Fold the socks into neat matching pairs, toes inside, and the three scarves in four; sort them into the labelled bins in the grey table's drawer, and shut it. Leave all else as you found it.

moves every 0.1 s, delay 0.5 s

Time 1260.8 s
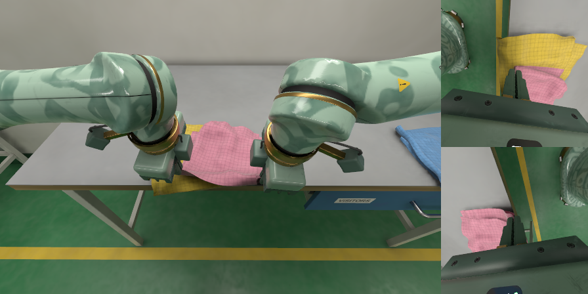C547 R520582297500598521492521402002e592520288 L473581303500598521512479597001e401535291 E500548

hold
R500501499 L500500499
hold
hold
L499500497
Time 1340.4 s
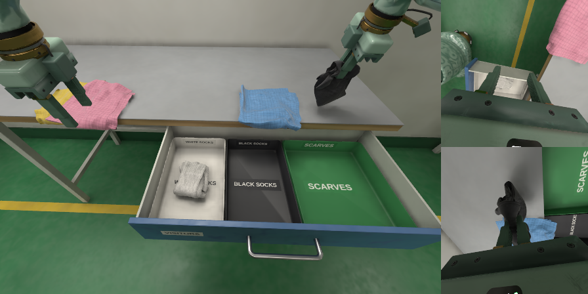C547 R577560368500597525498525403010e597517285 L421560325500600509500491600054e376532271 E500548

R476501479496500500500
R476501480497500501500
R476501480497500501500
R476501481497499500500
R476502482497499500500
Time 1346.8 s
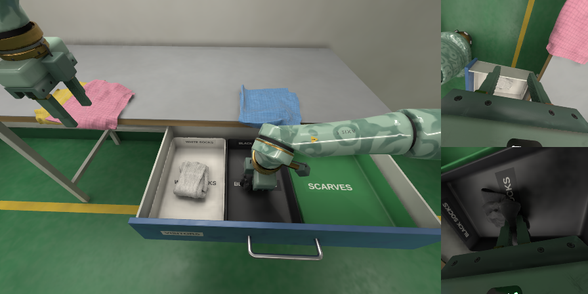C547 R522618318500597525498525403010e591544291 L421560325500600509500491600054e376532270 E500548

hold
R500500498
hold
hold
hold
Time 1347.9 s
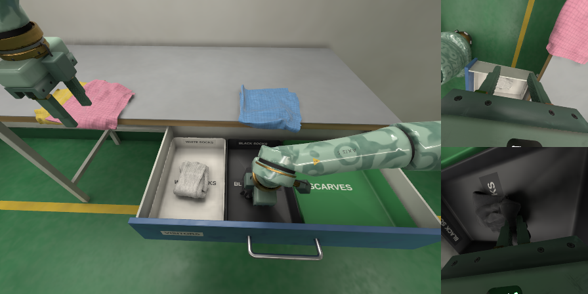C547 R522622313500596527498527404011e591546290 L421560325500600509500491600054e376532270 E500548

R501499496498500500500
R500499496498500500509
R500499495497500500500
R500499496496500500508
R500499496497500500500
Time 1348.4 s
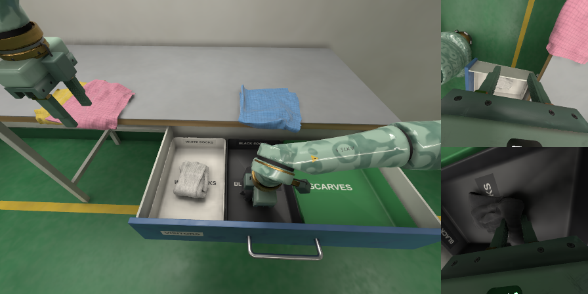C547 R522622311501598522498522402034e591547290 L421560325500600509500491600054e376532270 E500548

R500499495497500500509
R500499494497500500500
R500499495497500500500
R500499497
hold
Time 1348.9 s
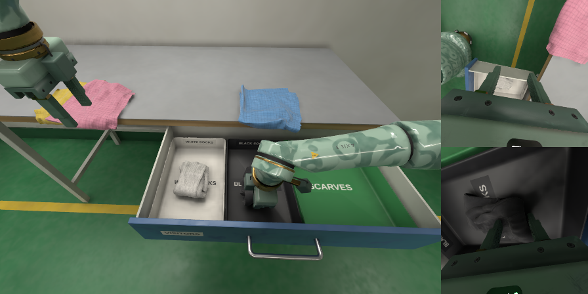C547 R523622309501599516498516401051e591547290 L421560325500600509500491600054e376532270 E500548

hold
R500498499
R500496495498500500500
R500493491496500501500
R499489493e502492500
R499486497
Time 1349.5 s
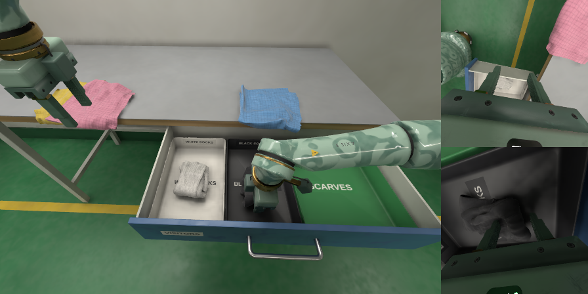C547 R523622307501599512498512401060e592547290 L421560325500600509500491600054e376532270 E500548

R500483499
R500480499
R500478499
R500478500501500500500
R500476501503500500500
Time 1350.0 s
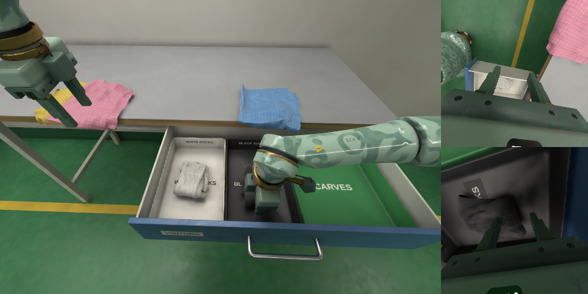C547 R522618304500600509498509400060e592544290 L421560325500600509500491600054e376532270 E500548

R500475501503500500500
R500474502503500500500
R501475503503500499500
R500477502503500499500
R500478502503500500500
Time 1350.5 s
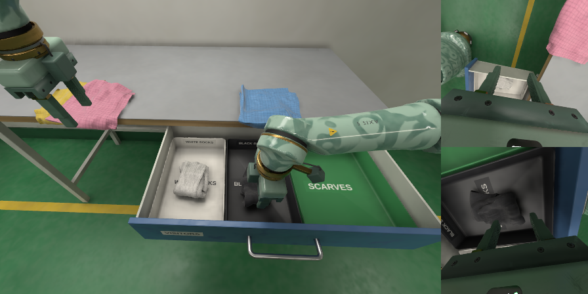C547 R522606304500599511498511401060e594537290 L421560325500600509500491600054e376532270 E500548

R501481503503500500500e502485497
R503483503504500500500
R506483502504500500500
R509483503503500500497
R512484504503500500500
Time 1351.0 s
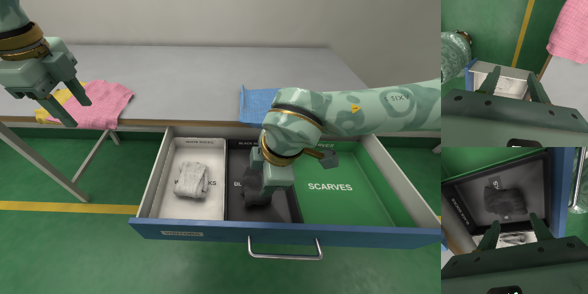C547 R522592306500599517498517401060e594529289 L421560325500600509500491600054e376532270 E500548

R515484503504500500500
R518485503504500500500
R520486503504500499500
R522486503504500499500
R523487504504500500497
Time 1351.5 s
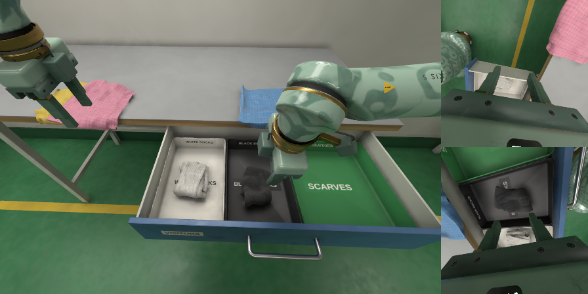C547 R526584308500597523498523403057e598523285 L421560325500600509500491600054e376533271 E500548

R525488504504500500500
R526489503503500500500
R527491503503500500500
R528492503503500499500
R528493503503500499500e517500477
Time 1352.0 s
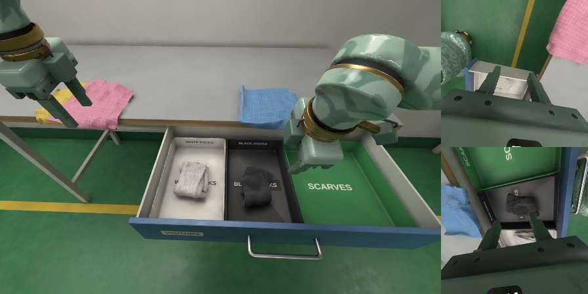C547 R538576310500595531498531405057e609520277 L421560325500600509500491600054e376533271 E500548

R528494503503500500500e517501475
R527495503503500500500
R526496503503501500496
R525496503503501499500
R524497503503500499500
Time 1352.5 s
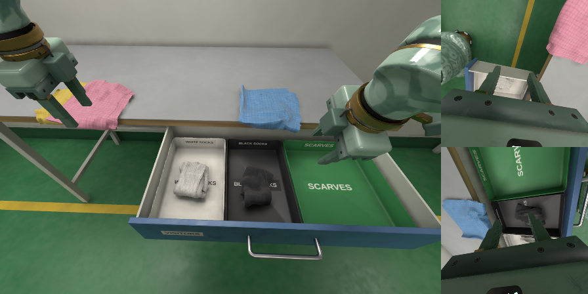C547 R553571312501593536498536407054e620521264 L421560325500600509500491600054e376533271 E500548

R522498502
R519499502502500500500
R511499501
hold
hold
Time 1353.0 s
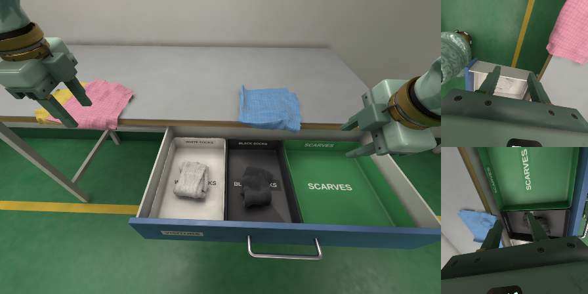C547 R567569314501591541498541409050e628525252 L421560325500600509500491600054e376533271 E500548

hold
R491500502501500500500 L503501501502500500500
R482501504502500500500 L507503502504500500500
R476502506502500500500 L509505503506500500500
R474502507503500500500 L510505504507500500500
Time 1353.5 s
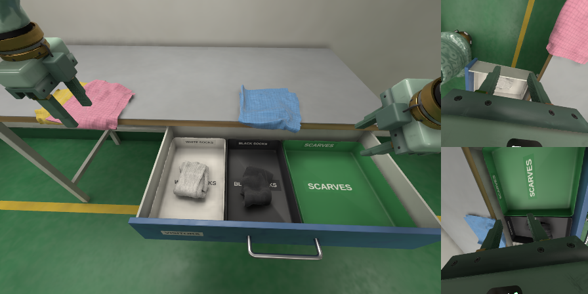C547 R572569315501591542498542409050e630527247 L421560325500600509500491600054e376533271 E500548

R472502508503500500500e485491525 L511505504507500500500
R469502508503500500500 L512506504507500500500
R466502509504500500500 L512507504508500500500
R464502509504500500500 L513507505509500500500
R463502510504500500500 L514507505510500500500
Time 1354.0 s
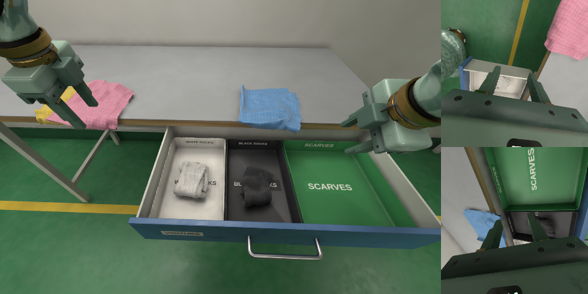C547 R562570317501589545499546411050e625524256 L425562326500599517500483599054e376535271 E500548

R462503510504500500503 L515507505510500499500
R462503510505500500500e468494528 L515507505509500499500
R461502510505499500500e466495526 L515507505509500500500
R461502510504499501500e466496523 L515507505510500500500
R462503510504500501500e466498521 L514507505510500500500
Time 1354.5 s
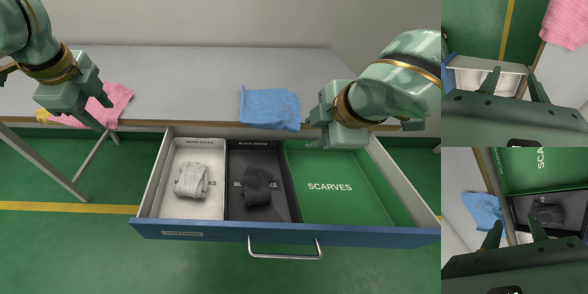C547 R544572323501586552499552414050e613521273 L432566329500595532500468595054e377541273 E500548

R463502510504500500500 L514507505509501500500
R464502509504499500500 L514506505509501500500
R466502509504499500500 L513505504508500500500
R468502509504500500500 L513505504508500500500
R471502508504500500500 L512505504507500500500
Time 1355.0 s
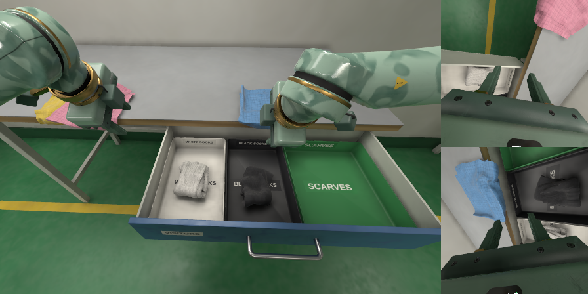C547 R522573329501581559499559419053e593518287 L440570332500587549500451587054e380547274 E500548

R473501507504500500503 L510505503507500500500
R477501505503500501500 L509504502506500500500
R481501504502499501500 L507503502505500500500
R489500502 L505501501
hold
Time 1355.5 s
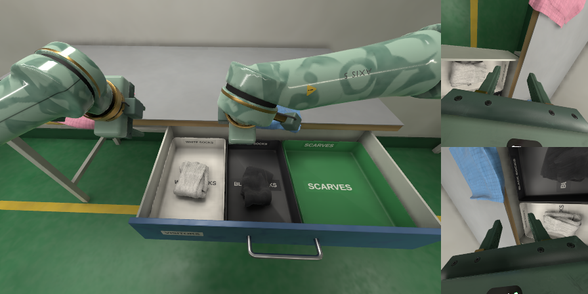C547 R503575334501577564499564423053e575519295 L447574335500579561500439579054e384553276 E500548

hold
hold
hold
hold
hold
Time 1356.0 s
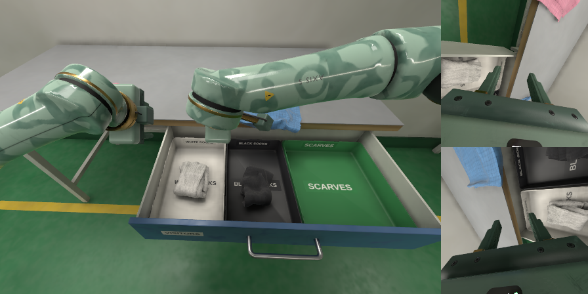C547 R495575336500575567499567425056e567521296 L450575336500574567501433574054e385556277 E500548

B500499500
B500493500
B500482499
B500468499
B500457499
B499448499
B499442499
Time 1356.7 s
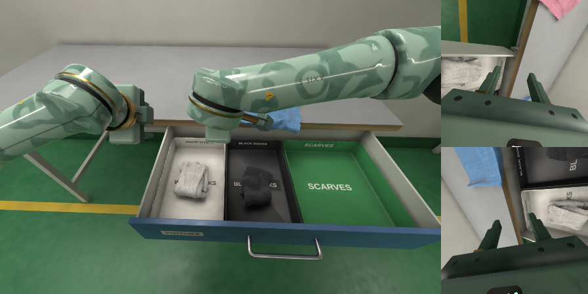C547 R495575336500574567500567426056e568521296 L451575336500574567500433574054e386556277 E500548

B500440499
B500440498
R499500500 B499443498
B499450498
R499499499 B500459499
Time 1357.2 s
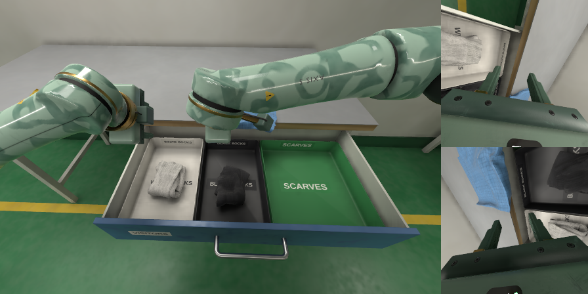C547 R495575336500574567500567426056e567521297 L450575336500574567500433574054e385556277 E500548

B500470499
B500482500
hold
hold
hold
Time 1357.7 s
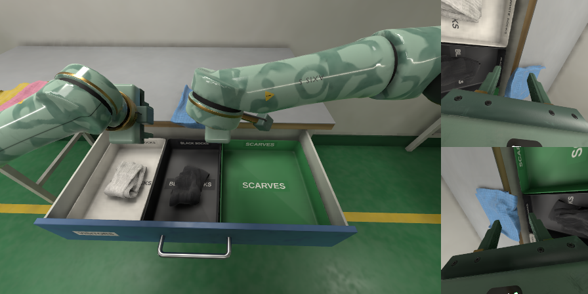C547 R495575336500574567499567426056e566521297 L450575336500574567501433574054e385556277 E500548

hold
hold
hold
R499504500500499500500 L501504501500501500500
R499509501499499500503 L503508503499502500500
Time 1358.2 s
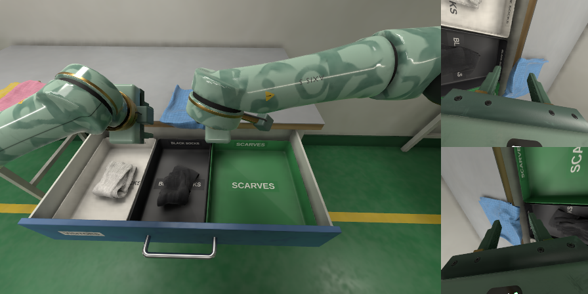C547 R495575336500574567500567426056e567521296 L450575336500574567500433574054e386556277 E500548

R498512502499498500500 L504510505499502500500
R498513502499498500500 L505511505499502500500
R498513503498498500500 L505512506498502500500
R497513505498497500505 L505512507498503500500
R497513507498497500500 L505512509498503500500
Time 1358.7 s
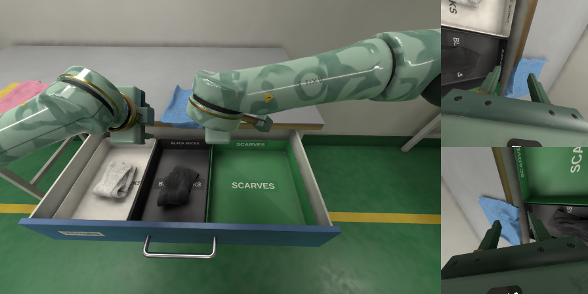C547 R495577337500575566500566425059e567522297 L451577337501575566502434575054e386558277 E500548

R498512508498497500500 L505512509498503500500
R498510509498497500500 L504510510499503500500
R498508510499497500504 L504508511499503500500
R497506512 L503507511499503500500
R498505513500499500500 L502506512
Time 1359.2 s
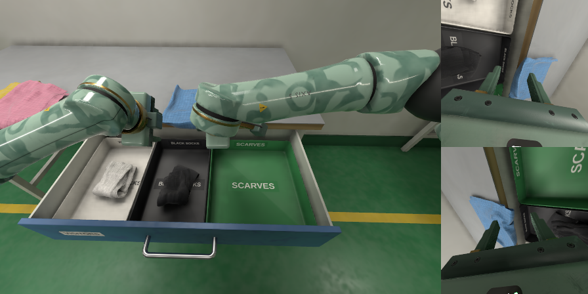C547 R493585339497577564504564423064e567528298 L454584341504577563505436577054e388561278 E500548

R499503515 L502505513
R499502517 L502503513
R499501516 L501501513500500500500
R499499514500500501500 L501499512
R499499513 L502499511
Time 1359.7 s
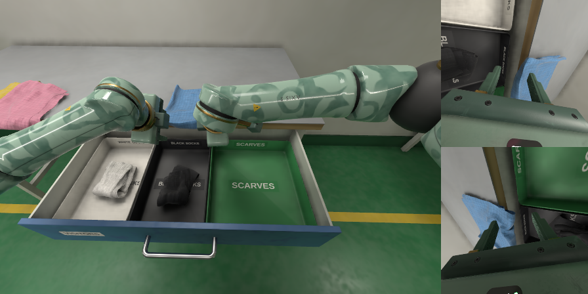C547 R492590346494579562508562422068e566533298 L455589348507579561509438578054e391564279 E500548

R499499512 L501499510
R500499511 L501499508
R500499509 L501499507
hold
R500499501
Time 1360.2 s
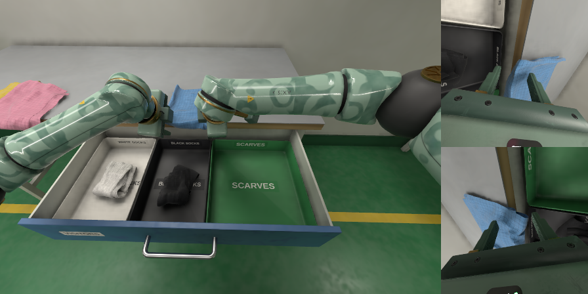C547 R491591355494579561507561421068e563536299 L456590355507579561509439578054e395564282 E500548

hold
hold
R500500499500500500489 L500499500500500500493
hold
R500499499 L500499499
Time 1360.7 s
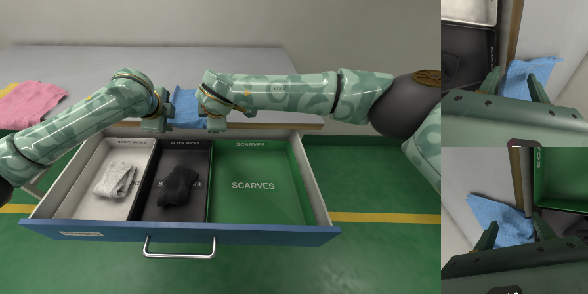C547 R491590359494579561508562422068e562536299 L457590358507579561509438578054e397564283 E500548

hold
hold
R500499499500500500489 L500499500500500500491
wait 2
R500499500500500500490 L500499499500500500492
hold
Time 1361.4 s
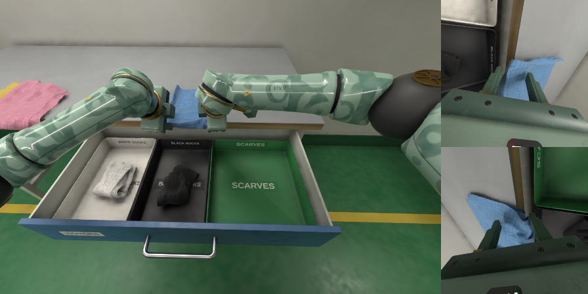C547 R491590359494579561508561421057e562536299 L457590358507579561509438578047e396564283 E500548

hold
R500500499500500500489 L500499499500500500490
L500499499500500500490
R500499499
hold
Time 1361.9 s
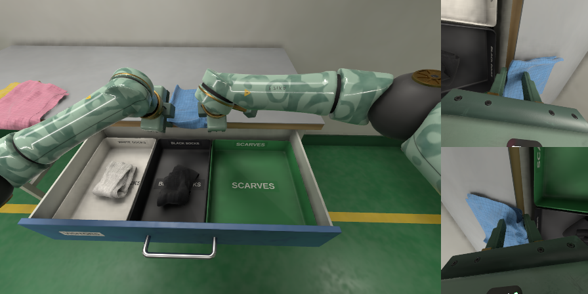C547 R491590359494579561508561421036e562536299 L457590358507579561509439578030e396564283 E500548

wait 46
R500499499501500500490 L500500500500500500490
L500500500500500500490
R500499500500500500497
L500499499500500500503
hold
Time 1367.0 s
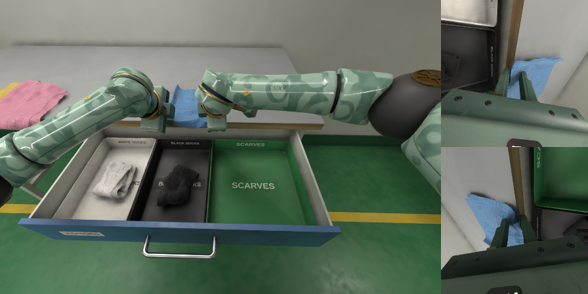C547 R491590359494579561508561421025e562536299 L457590358507579561509439578021e396564283 E500548

hold
hold
hold
R500500499500500500494 L500499500500500500493
R500500499500500500494 L500499500500500500493
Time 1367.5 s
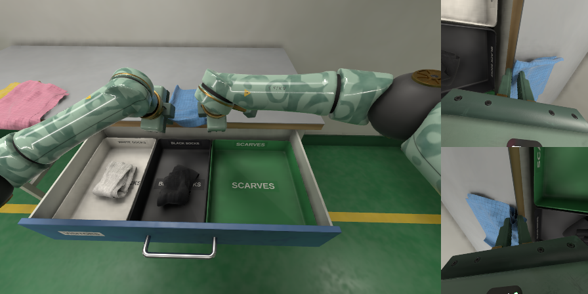C547 R491590359494579561508562422013e562536299 L457590358507579561509439579014e396564283 E500548

L501499499501500500493
L500500499501500500495
hold
L500499500
hold
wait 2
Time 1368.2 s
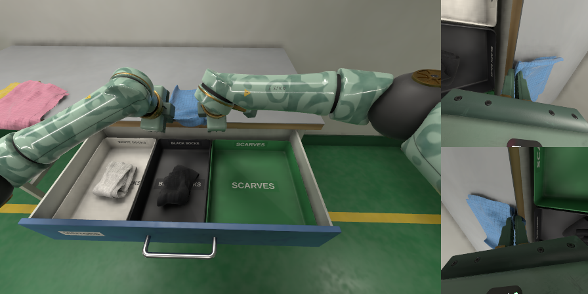C547 R491590358494579561508561422005e562536299 L457590358507579561509438578002e396564283 E500548

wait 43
R500495501e499494500 L500495500499500500500
R500491502499500500500 L500491501
R500488502 L500488502499500500500
R500486501499500500495 L500487502498500500500
R501485502499500500500 L501485502
R501484502498500500500 L501485502498500501500
